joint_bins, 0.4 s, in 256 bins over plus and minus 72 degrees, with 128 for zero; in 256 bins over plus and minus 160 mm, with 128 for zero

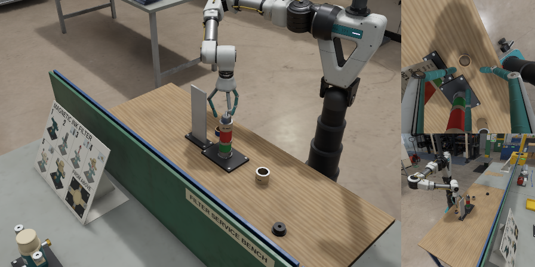R joints 79 94 -100 126 -102 73 104, 286 -375 931, 0 1 -100, -34 94 1, 67, tips 0 -40 199, 35 20 200, -34 20 199. Torso joints 451. Base. Camera 1525 459 1968, -63 -49 -60, -61 79 -1

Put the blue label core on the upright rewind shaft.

127 130 123 124 125 122 125 99 128 128 128 128 128 128 128 128 128 126 128 128 128
